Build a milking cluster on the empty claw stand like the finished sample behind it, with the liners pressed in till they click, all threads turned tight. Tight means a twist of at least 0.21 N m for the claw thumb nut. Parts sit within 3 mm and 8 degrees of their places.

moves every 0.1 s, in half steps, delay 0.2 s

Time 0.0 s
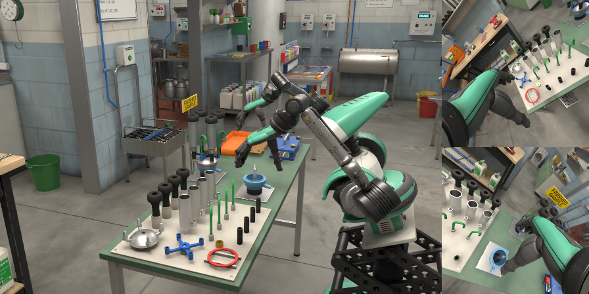C520 R531617630500600500408500538096t515488623i521606624m504606625r487607622l472604602e603606680 L528613524499600501592501461096t515512623i521394624m504394625r487393622l472396602e603624487

hold
R501496498 L502496501
R503488499e503492499 L503490499e495496497
R506478499e506482499 L504480498e493490493
R506470499501500503500e509470497 L505472496e497480491
R504466498e510464495 L506466499501500503500e499470490
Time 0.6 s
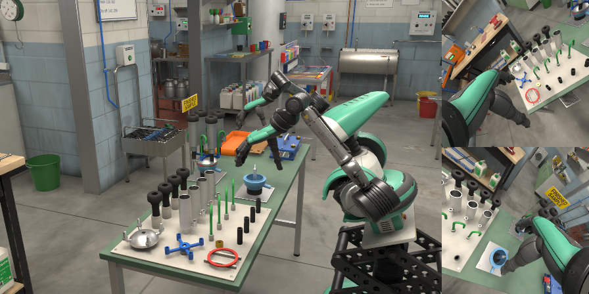C520 R531615630499600500408500538096t515488623i521606624m504606625r487607622l472604602e603605679 L528611524499600501592501461096t515512623i521394624m504394625r487393622l472396602e602623487

R503458499e512456493 L503460499e502460489
R503452499e513450492 L503452499e503450492
R503448499e515448488 L503448499e503444495
R502450501e513450487 L502448501e505444496
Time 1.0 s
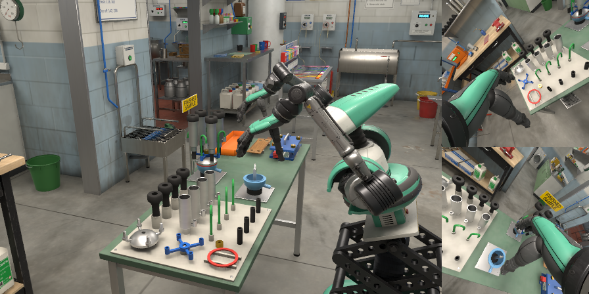C520 R532607629498600500408498538096t515488623i521606624m504606625r487607622l472604602e606597678 L529603523498600501592502461096t515512623i521394624m504394625r487393622l472396602e602617485

R500452500e512452489 L500452500e505446496
R500456500e513454492 L498456499e506448494
R500458500e513454492 L500458500e509450494
R500458500e513454492 L500456500e508450495
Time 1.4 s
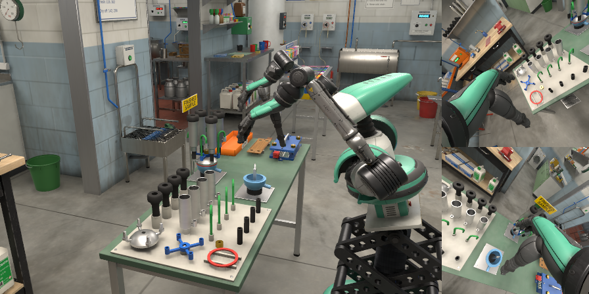C520 R532596629499600500408499538096t515488623i521606624m504606625r487607622l472604602e609587676 L529593523499600501592502461096t515512623i521394624m504394625r487393622l472396602e603605485

R500460500e512456493 L500460500e506452494
R500460500e512454493 L499460502e509450494
R500456500e513452492 L499456502e508446495
R502454501e512452489 L500452500e509444497
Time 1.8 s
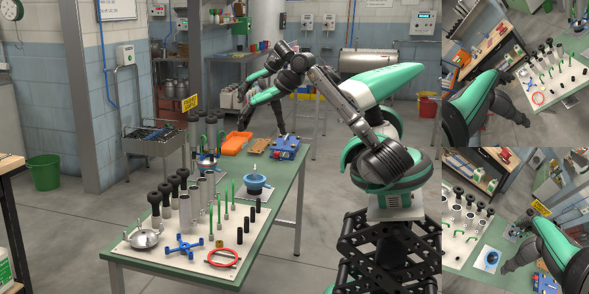C520 R532587629499600500408499538096t515488623i521606624m504606625r487607622l472604602e611577674 L529584523498600501592502461096t515512623i521394624m504394625r487393622l472396602e605594484

R502456501e511456490 L500456500e509448497
R499460502e510458492 L500460500e508452495
R497458501e509456489 L499458502e507450497
R498458499e509456489 L499458502e508448498
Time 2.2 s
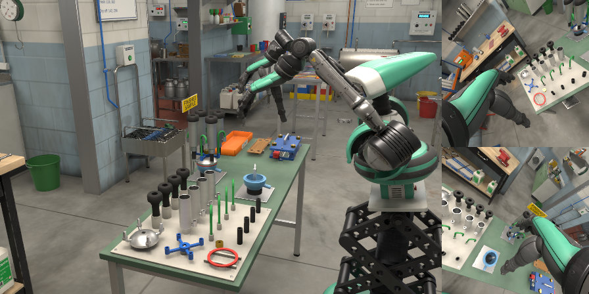C520 R532578629499600500408499538096t515488623i521606624m504606625r487607622l472604602e614567672 L529574523498600501592502461096t515512623i521394624m504394625r487393622l472396602e607583483

R500460500e510458492 L500458500e508450498
R502462501e510458492 L500460500e507452497
R501460503e508458491 L499460502e507452497
R499458502e507458490 L499458502e506450499
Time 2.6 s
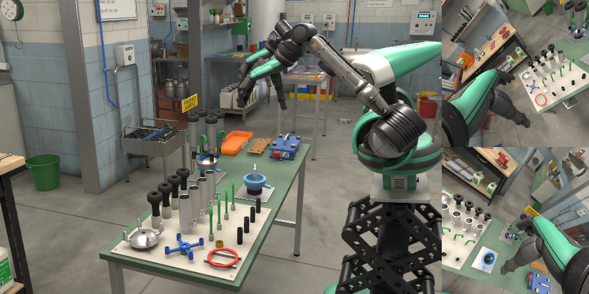C520 R532569629499600500408499538096t515488623i521606624m504606625r487607622l472604602e616558669 L529566523499600501592502461096t515512623i521394624m504394625r487393622l472396602e608572482

R497458501e507458490 L500458500e506450499
R500460500e507458490 L500458500e506450499
R500462500e508460491 L499460502e506452499
R500460500e507460490 L499458502e504452500
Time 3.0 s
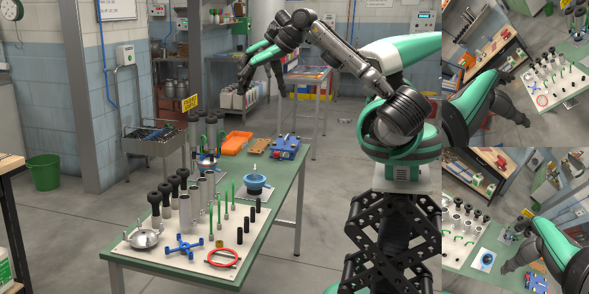C520 R532561630499600500408499538096t515488623i521606624m504606625r487607622l472604602e617549667 L529557523499600501592502461096t515512623i521394624m504394625r487393622l472396602e610561482

R499462502e505462492 L499462502e503454499
R500460500e505460492 L499462502e503454499
R500462500e505460492 L500462500e503456499
R500462500e504462491 L500460500500500500500e502456501
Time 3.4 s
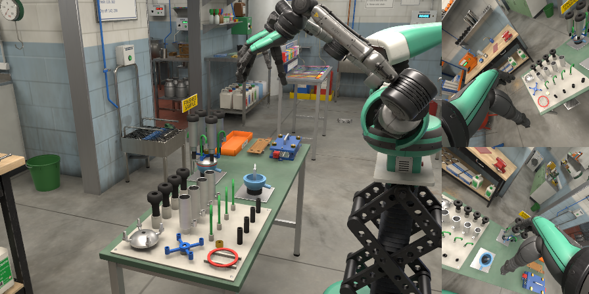C520 R532553630499600500408499538096t515488623i521606624m504606625r487607622l472604602e619541665 L528549523499600501592502461096t515512623i521394624m504394625r487393622l472396602e611551482

R499464502e503466492 L500462500e500458500
R499464502e503464492 L499462502e500458500
R499464502e503462492 L499464502e501458498
R500464500e502462494 L499464502e501458498
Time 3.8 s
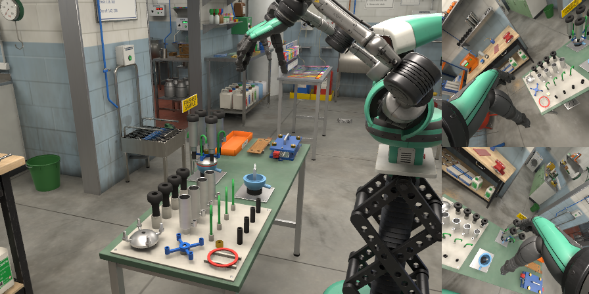C520 R531545630499600500408499538096t515488623i521606624m504606625r487607622l472604602e620533664 L528541523499600501592501461096t515512623i521394624m504394625r487393622l472396602e611542482

R500462500e502462494 L500462500498500499500e500458500
R500464500500500500500e502462494 L500464500e498460499
R499472502e501464498 L499470502e500466496
R499478502e501468503 L499478502e500474493
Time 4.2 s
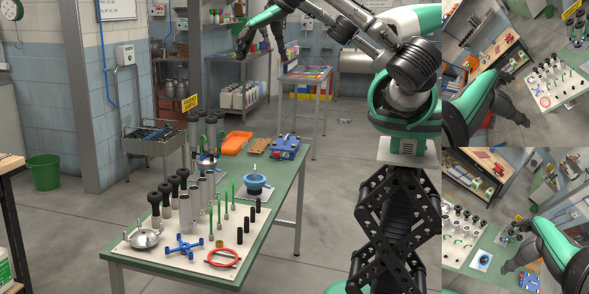C520 R531537630499600500408499538096t515488623i521606624m504606625r487607622l472604602e620525662 L528533524499600500592501461096t515512623i521394624m504394625r487393622l472396602e612533482

R499486502e501480503 L497486501e499484494
Re499492502
hold
hold
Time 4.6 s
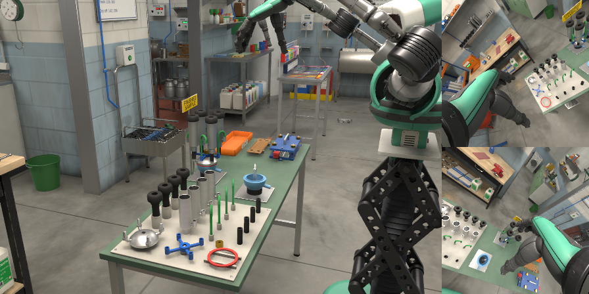C520 R531533630499600500408499538096t515488623i521606624m504606625r487607622l472604602e621519663 L528529524499600500592501461096t515512623i521394624m504394625r487393622l472396602e612527481

hold
hold
hold
B501503502
B504509506
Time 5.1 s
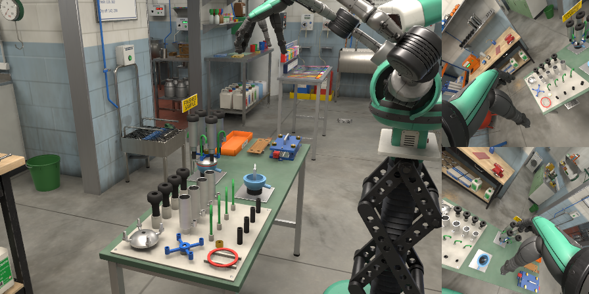C520 R531533630499600500408499538096t515488623i521606624m504606625r487607622l472604602e621519663 L527529524499600500592501461096t515512623i521394624m504394625r487393622l472396602e611528481

B508518511
R493500493501500498500 B511526516
L490504489 B514533521
B517540526
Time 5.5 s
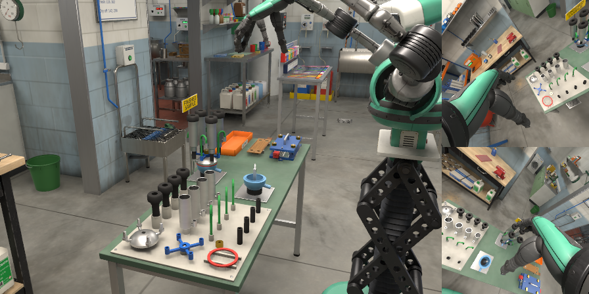C520 R527533625498600500407499536096t515488623i521606624m504606625r487607622l472604602e617519659 L526528519499600500593501463096t515512623i521394624m504394625r487393622l472396602e610527478

B519547530
B521553534
B523557537
B525561539
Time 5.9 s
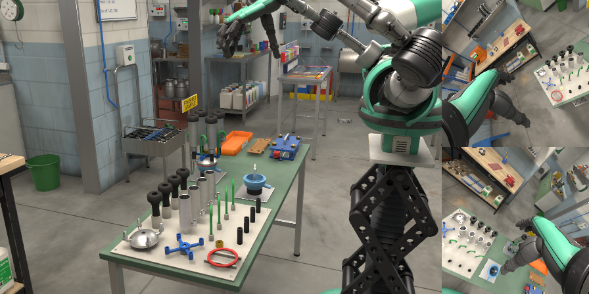C520 R511533599499600500404499529096t515488623i521606624m504606625r487607622l472604602e599519643 L518529494499600500596501470096t515512623i521394624m504394625r487393622l472396602e606527462

B526565541
B526567543
B527568544
B527568543
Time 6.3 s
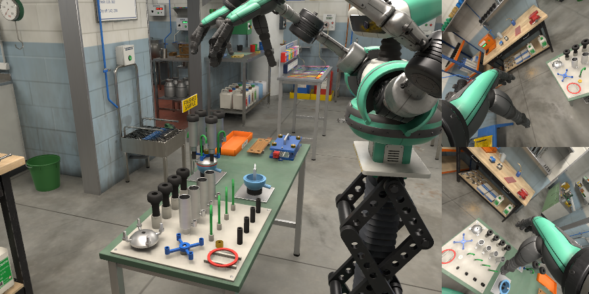C520 R491533561499600500402499517096t515488623i521606624m504606625r487607622l472604602e575519616 L511529457499600500598501482096t515512623i521394624m504394625r487393622l472396602e603527437

B527567542
B525565541
B524561540
B523557537
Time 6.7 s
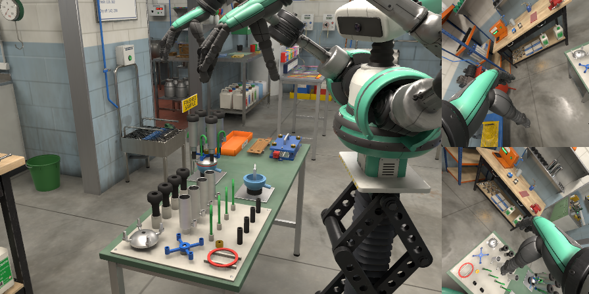C520 R475533517499600500400499505096t515488623i521606624m504606625r487607622l472604602e552519582 L508529416499600500600501494096t515512623i521394624m504394625r487393622l472396602e602527408

B522553534
B520548530
B517541526
B514533522
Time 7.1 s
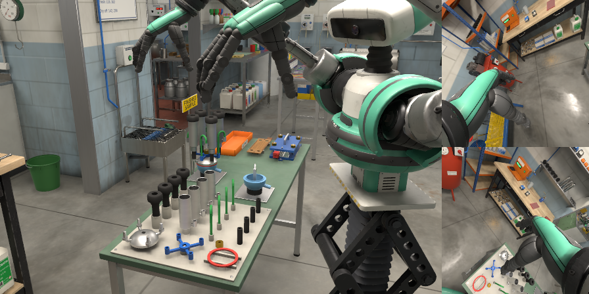C520 R467533479499600500400499494096t515488623i521606624m504606625r487607622l472604602e535519551 L510529382499600500600501505096t515512623i521394624m504394625r487393622l472396602e604527384

B511526517
B508518512
B504510507
hold
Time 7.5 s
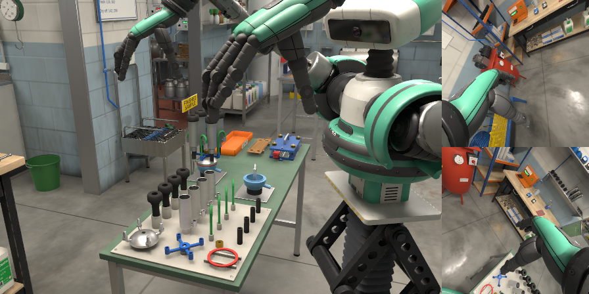C520 R464533457499600500401500488096t515488623i521606624m504606625r487607622l472604602e527519532 L513529363499600500599501511096t515512623i521394624m504394625r487393622l472396602e607527369

hold
hold
R501498503
hold
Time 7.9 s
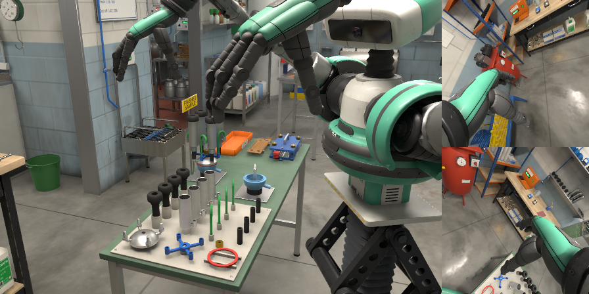C520 R464533456499600500401499487096t515488623i521606624m504606625r487607622l472604602e526519528 L514529362499600500599501512096t515512623i521394624m504394625r487393622l472396602e608527367

hold
hold
hold
hold
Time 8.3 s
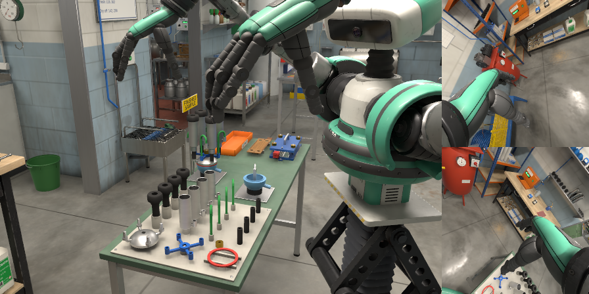C520 R464533455499600500401499487096t515488623i521606624m504606625r487607622l472604602e526519528 L514529362499600500599501512096t515512623i521394624m504394625r487393622l472396602e608527367

hold
R505524510500490500500
R512552522500480500500
R519580536500474500500
